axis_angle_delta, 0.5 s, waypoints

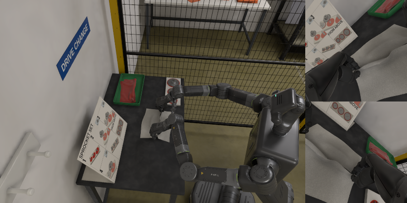R 660 -166 878, 1 1 -100, 96 29 2, 0, tips 15 31 124, 21 46 124, 4 48 125, -13 47 122, -27 48 110. L 602 31 881, 2 1 -100, -96 -29 -2, 0, tips 16 -41 123, 21 -56 125, 4 -57 125, -13 -53 122, -28 -55 109. Base. Camera 305 756 2073, 28 -61 -75, -90 -43 1

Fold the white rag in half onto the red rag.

right position: 0.0 0.0 7.0; rotation: -0.19 0.60 -0.78 0.6; gripper: 0.0; thumb: 0.1 0.7 -0.2; index: 0.0 -0.4 -0.1; middle: 0.0 -0.1 0.0; ring: 0.0 0.0 0.0; little: 0.0 0.0 0.0
left position: 0.0 0.0 6.0; rotation: -0.33 0.95 -0.03 0.5; gripper: 0.0; thumb: 0.0 -0.5 -0.1; index: 0.0 0.5 -0.2; middle: 0.0 0.2 -0.1; ring: 0.0 0.2 0.0; little: 0.1 0.1 0.0
base: 0.0 0.0 0.0
